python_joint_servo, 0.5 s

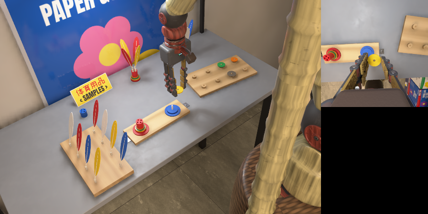R joints -15 14 36 94 -1 36 0, 548 139 114, 1 -1 -100, 29 -96 1, 35. Torso joints 285. Base. Camera -275 441 873, 69 -20 -70, -34 -94 -7
arm.servo_j([-0.266, 0.249, 0.626, 1.638, -0.021, 0.622, -0.007])
arm.gripper.move(0.035)
torso.move(0.285)
base.move(0.000, 0.000, 0.000)

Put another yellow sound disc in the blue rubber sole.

arm.servo_j([-0.316, 0.259, 0.632, 1.633, -0.004, 0.605, 0.026])
arm.gripper.move(0.031)
